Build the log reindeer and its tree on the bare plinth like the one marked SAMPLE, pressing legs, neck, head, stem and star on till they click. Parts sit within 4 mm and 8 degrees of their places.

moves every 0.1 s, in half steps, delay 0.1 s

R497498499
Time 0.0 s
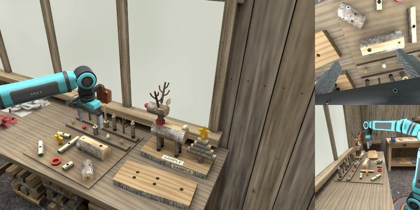C530 R427678505500600500416500555110

E499511
E498536
E496568
E494591
E493595
E495575
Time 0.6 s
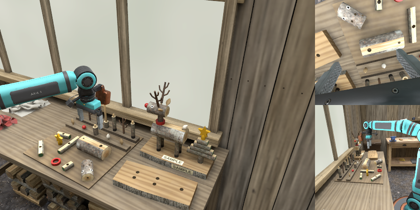C530 R427678506500600500416500555110

hold
hold
hold
hold
hold
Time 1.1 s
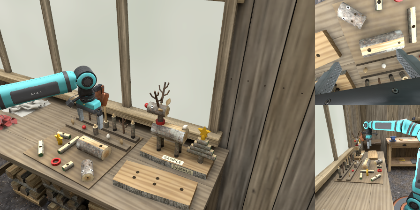C530 R427678506500600500416500555110

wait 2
R488500518500496500500
R479504540500490500500
R464510574500480500500
R454516598500470500460
R443520618500464500460
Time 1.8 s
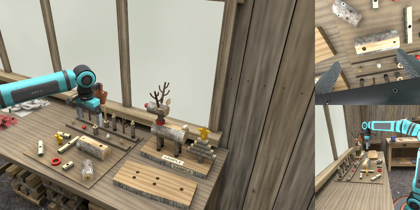C530 R423679514500600500412500548104

R439522629501458502460
R435524636501456502460
R435526638501452502500
R435526640501450502500
R435526639501450502500
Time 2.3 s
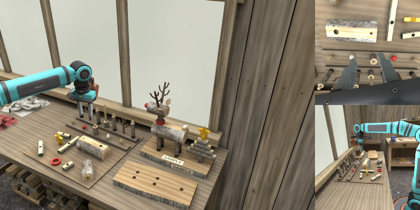C530 R412684539499600499402500521042

R438526640502448502500
R437526640502448502500
R436528639502448500500
R437528640502448500500
R439528640502448500500
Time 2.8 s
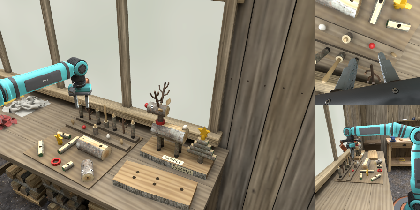C530 R401689563499600499400499490042

R439526639502450500500
R442524635502452500500
R447522626502458499500
R455518605503466499500
R467512581503476499500
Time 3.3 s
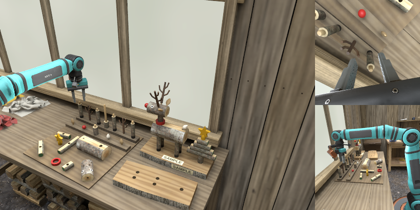C530 R391694589500600499408500460042

R479506550502484501500
R490502524502492501500
hold
hold
hold
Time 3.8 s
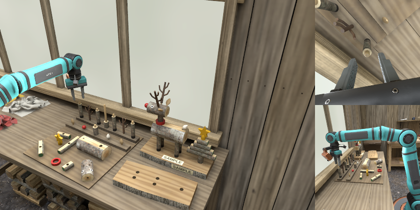C530 R387696598500600500412500452042

hold
hold
R499496497
R499494497
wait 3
R499498497
hold
hold
R499516497
R500538496
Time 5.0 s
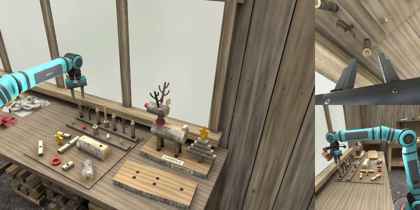C530 R387695598500600500412500452042

R502560496
R502570496
R501566498
R499556497
R499536497
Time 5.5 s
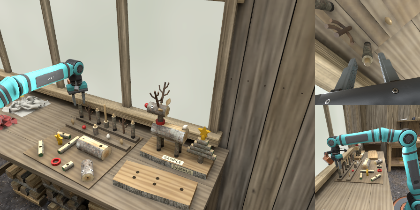C530 R388705597500600500412500452042

hold
R498506499
hold
R498498499500500500460
R501498498500500500460
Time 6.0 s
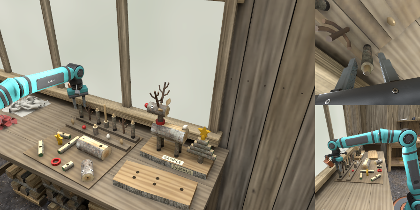C530 R387710597500600500412500452042

R501498498500500500466
hold
hold
hold
R499480497
R498464495
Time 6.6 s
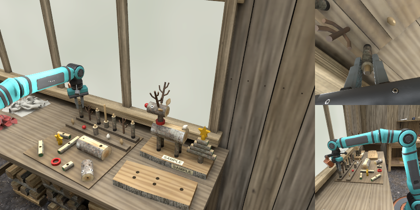C530 R388710597500600500412500452020

R503444474
R509436450
R523430417499502502500
R535430394496502503500
R548436376496504503500
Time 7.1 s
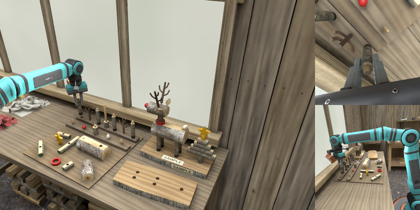C530 R389700590500600500412500452020

R555442368
R563450366497504501500
R570456365496504500500
R574464367
R580470368496502500500
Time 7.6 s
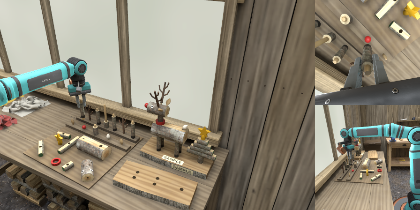C530 R401690566499600498411498454020

R583476369497502501500
R587480369
R590486371498504499500
R592490372
R592496374498504499500
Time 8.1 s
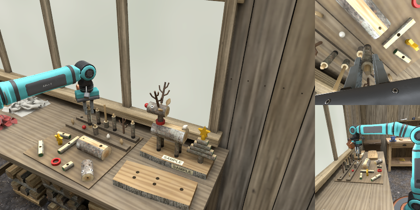C530 R417686541498600497410497456020

R595500375
R596506376498504499500
R597508376
R598512378499504497500
R598514380
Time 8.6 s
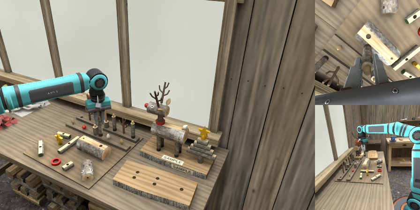C530 R435687518498600497410497458020

R600520381499504497500
R601522381
R601526384501504498500
R601528383
R601534385502504496500
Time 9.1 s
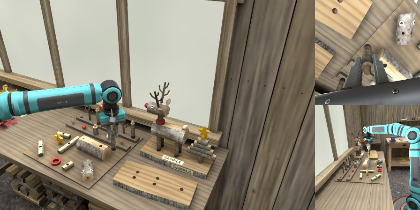C530 R454691496498600498409497460020

R600536386
R595538391502504496500
R586538400
R568534420501502498500
R548528442
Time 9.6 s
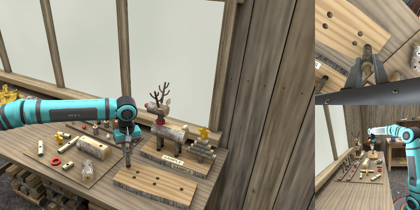C530 R473698475499600499408499462020

R526518468501500498500
hold
hold
hold
R498498499
hold
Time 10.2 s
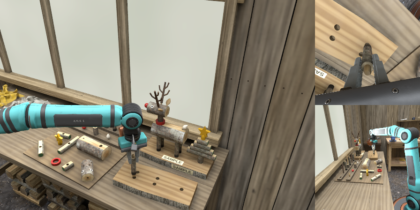C530 R478702469500600500408500462020

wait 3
R496496500
hold
hold
R496498500
R497504501
R497508503
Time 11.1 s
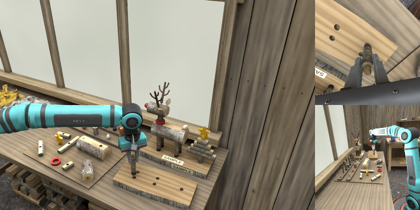C530 R477702470500600500408500462020

R498510504498500499500
R499510502
R497510501
R498512499
R496512498
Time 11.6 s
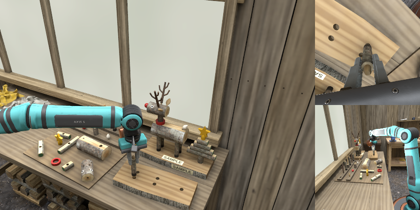C530 R478704470500600499408500462020

R496512498
R496512498
R498512499
R498510499
R498510499
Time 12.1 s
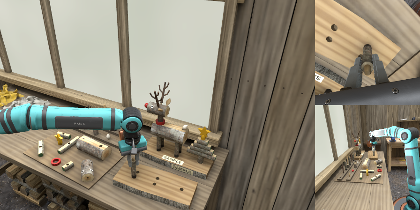C530 R478707470500600499408500462020

R498510499
R496512498
R496516498
R498520499
R498524499
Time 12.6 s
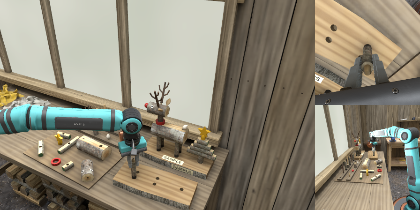C530 R478708470501600499408500462020

R498498499500500500500
hold
hold
hold
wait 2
R497498501500500500517
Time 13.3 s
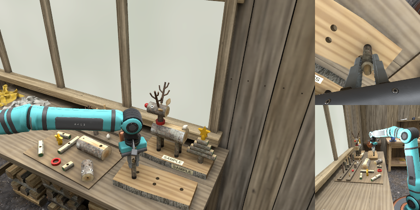C530 R478708470500600499408500462020

hold
hold
R496496498
hold
hold
hold
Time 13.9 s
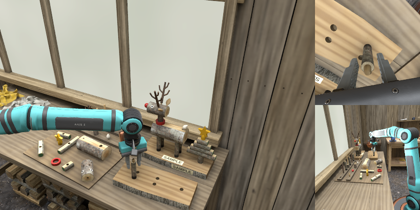C530 R478708470500600499408500462037

R497480501
R497462501
R495438507
R491422518
R476426553500502500500
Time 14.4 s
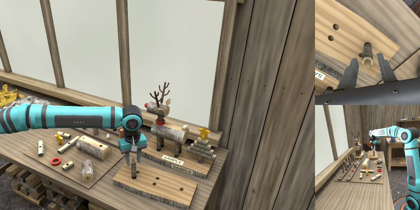C530 R478703470500600499408500462037

R460440592
R443456622500504500500
R434464635500504500505
R428470637502504501500
R424474638502504501500
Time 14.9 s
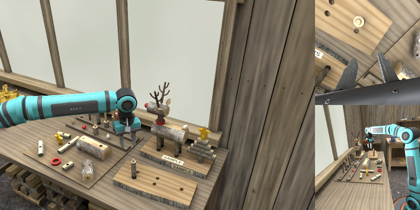C530 R469693489500600499407500464042

R419476636502504501500
R414476634502506501500
R412478631
R409480631502506501500
R409480631502506501500
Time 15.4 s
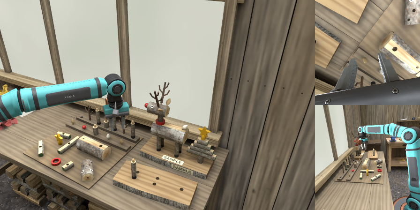C530 R454689515500600499406500467042

R407480631502506501500
R407478631502506501500
R407480629502506501500
R409480630502508501500
R412480632
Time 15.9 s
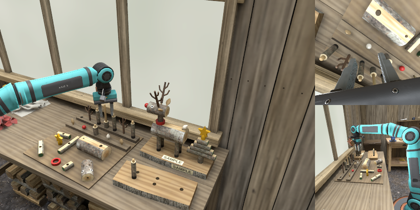C530 R438686539500600499404500470042

R417482636502508501500
R422488640
R429502640502506501500
R438520636500506500500
R453544616
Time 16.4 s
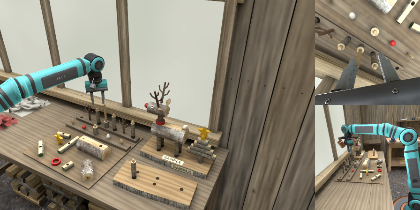C530 R423684565500600500403500475042

R467564587
R481564553
R489552526
R496532509
R498516501
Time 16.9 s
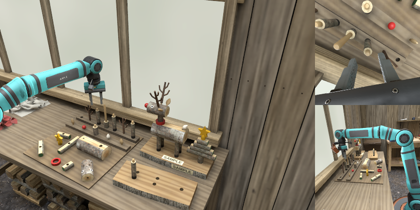C530 R418694580500600499403500476042

hold
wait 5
R500498498
hold
hold
R499516498
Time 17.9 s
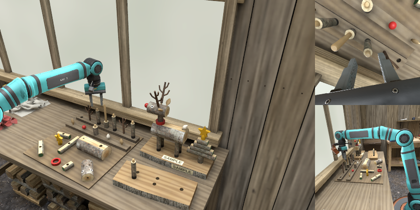C530 R418696580500600500403500476042

R497536497
R497558497
R499568498502500499500
R499564498
R499554498
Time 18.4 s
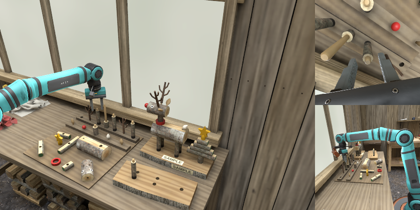C530 R418704580500600500403500476042

R498534500
R498518500500500500500
R498506500
hold
R499500498500500500460
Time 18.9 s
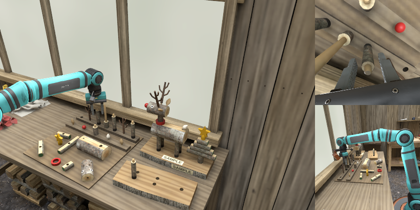C530 R418710580500600500403500476042

R499498498500500500460
R499498498500500500466
hold
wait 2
R498480500
R499462498
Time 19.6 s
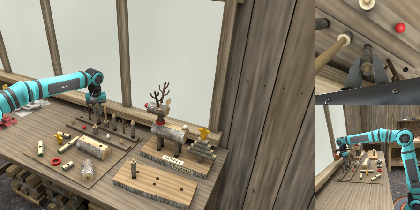C530 R418711579500600500403500476020

R498438493502504500500
R498420481504508501500
R502406457505518503500
R510398430507526504500
R520406404507534506500
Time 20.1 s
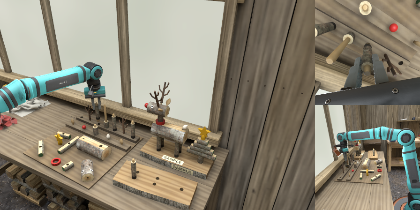C530 R418698576499600502402500481020

R530420385507538505500
R542442376507540505500
R550458369506540504500
R557476367504540504500
R561486366502538504500
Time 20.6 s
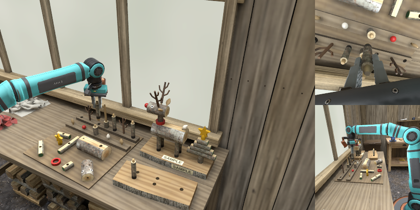C530 R425685555497600508400496506020

R565498366500538504500
R566504368499538504500
R571512369498538502500
R574518371497538503500
R577524373496536501500
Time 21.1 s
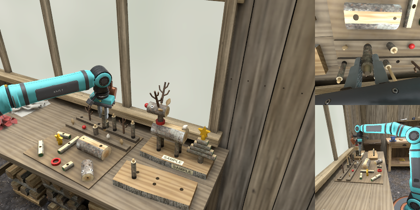C530 R438686529496599510405493531020

R579526376494536502500
R582530380494536500500
R585532381494536501500
R588534383493536499500
R590534386493536500500
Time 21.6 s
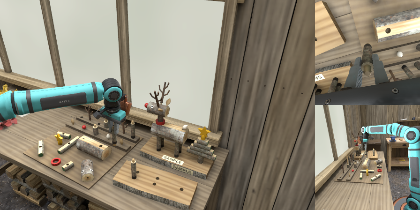C530 R455692504497600508417493555020

R594536388492538498500
R597536392490538497500
R597536401490536498500
R592532411489534497500
R576528432492526497500
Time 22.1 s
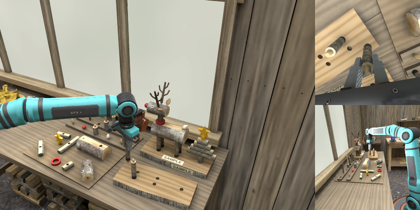C530 R472698486498600504431496572020

R555524455493520496500
R531514476
R514506488
R504500495
hold
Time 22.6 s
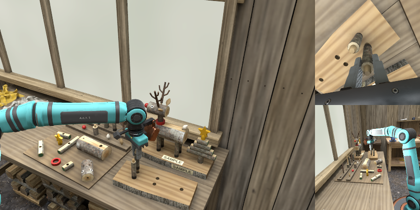C530 R481702478500600500439500579020

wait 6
R497500500
R497504500
R497508500
R497510500
R497512500
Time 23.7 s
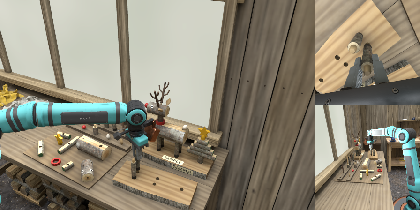C530 R481703478500600500439500579020

R497512500
R496512499
R496512499
R497512498
R498512499
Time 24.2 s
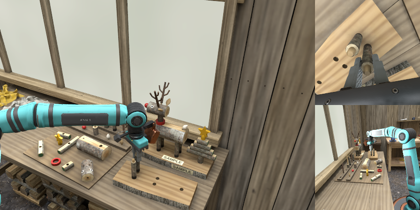C530 R481707478500600500439500579020

R498512499
R497512500
R497512500
R497516500
R498520499
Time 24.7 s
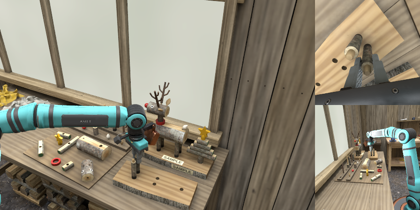C530 R481708478501600500439501579020

R498524499
R498526499
R497496500
hold
hold
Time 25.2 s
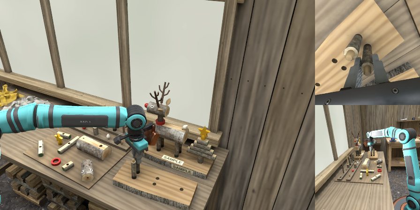C530 R481709478501600500439500579020

hold
hold
hold
R497496500500500500518
hold
R498496499
